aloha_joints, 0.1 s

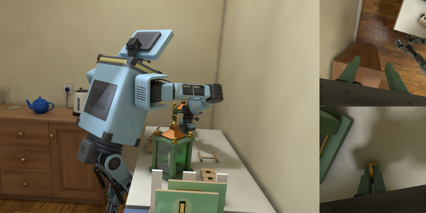R joints 113 37 -123 109 80 -60 74, 429 -186 30, 0 0 -100, 1 -100 0, 6. L joints 135 62 -89 93 -77 111 -11, 469 401 390, 0 0 -100, -70 -72 0, 55. Torso joints 450. Base. Camera -795 -1133 622, 69 69 -24, 71 -70 5
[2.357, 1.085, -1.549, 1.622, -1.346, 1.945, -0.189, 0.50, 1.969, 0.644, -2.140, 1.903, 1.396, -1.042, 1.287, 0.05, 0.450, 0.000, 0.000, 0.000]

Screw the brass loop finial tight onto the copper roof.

[2.357, 1.085, -1.549, 1.622, -1.346, 1.945, -0.189, 0.50, 1.975, 0.647, -2.138, 1.909, 1.400, -1.047, 1.287, 0.00, 0.450, 0.000, 0.000, 0.000]
